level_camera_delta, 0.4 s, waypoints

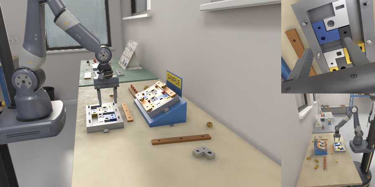R -166 350 930, 0 100 0, -97 0 -25, 60. Base. Camera 457, -1 32 95, 100 3 0

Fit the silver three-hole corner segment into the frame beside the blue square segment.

R500500500499500499500 B493442501
